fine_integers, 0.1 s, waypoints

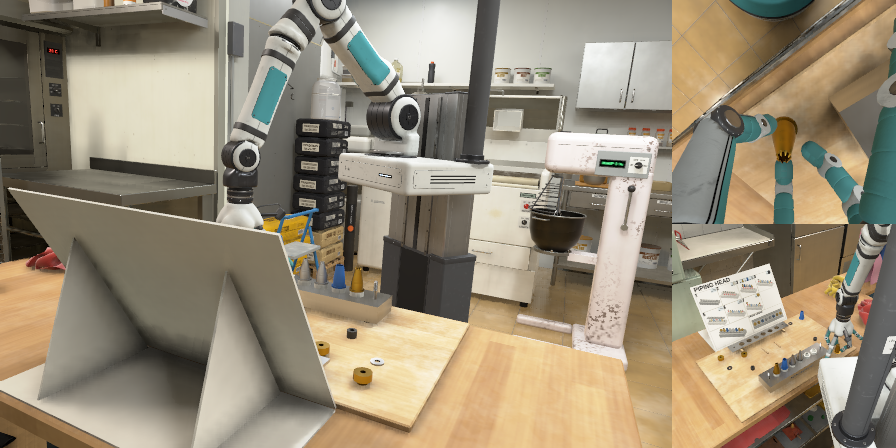R 501 45 43, 0 0 -100, 83 56 0, 34, tips 0 -24 147, 113 -37 129, 15 20 147, -15 20 146, -113 -37 129. Base. Camera 830 1071 361, -48 -85 -19, -87 48 6
50065,4523,4312,-14660,-27763,55,3399,0,-2439,14667,11291,-3665,12891,1513,2041,14688,-1489,2033,14645,-11264,-3673,12935,0,0,0

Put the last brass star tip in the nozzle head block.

50069,4513,3699,-14705,-27818,-23,2429,0,-1924,14668,11327,-3664,12856,1153,1582,14689,-1228,1680,14642,-11105,-3634,13078,67,30,-3
